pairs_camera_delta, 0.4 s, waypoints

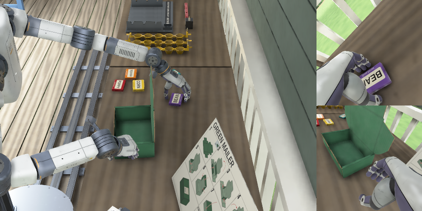R -140 169 1470, -25 54 80, 78 -38 50, 46, tips 15 16 124, 21 77 125, 4 77 125, -12 77 121, -28 80 109. L 82 -35 1930, 1 81 59, -98 -11 18, 74, tips 15 -2 124, 21 -91 126, 4 -91 126, -13 -92 122, -27 -93 108. Base. Camera 1135, -1 -81 -59

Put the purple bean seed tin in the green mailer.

R: position x=+0 y=+0 z=+0 thumb thumb_x=+0 thumb_y=-1 thumb_z=+0 index index_x=+0 index_y=+0 index_z=+0 middle middle_x=+0 middle_y=+0 middle_z=+0 ring ring_x=+0 ring_y=-1 ring_z=+0 little little_x=+0 little_y=-1 little_z=+0 | L: position x=+0 y=+0 z=+0 grip=-14 thumb thumb_x=+0 thumb_y=-8 thumb_z=+0 index index_x=+0 index_y=+6 index_z=+0 middle middle_x=+0 middle_y=+8 middle_z=+0 ring ring_x=+0 ring_y=+8 ring_z=+0 little little_x=+0 little_y=+10 little_z=+1
